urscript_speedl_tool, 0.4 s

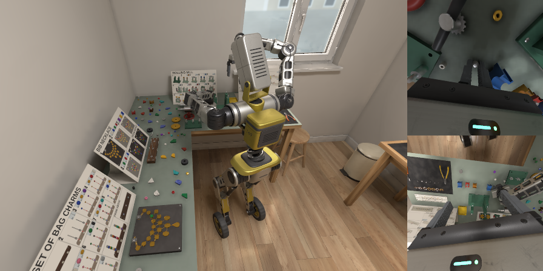R 217 462 1244, 0 100 0, -92 0 -40, 110. L 38 858 1310, 0 100 0, 87 0 49, 14. Base. Camera 877, -1 63 78, 100 1 0

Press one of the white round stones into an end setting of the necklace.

speedl(in_tool([0.000, 0.000, 0.000, 0.00, 0.00, 0.00]), a=5) # right
rq_move(0) # right
speedl(in_tool([-0.031, -0.004, -0.072, 0.00, 0.00, 0.00]), a=5) # left
rq_move(254) # left
set_base([0.000, 0.000, 0.000])
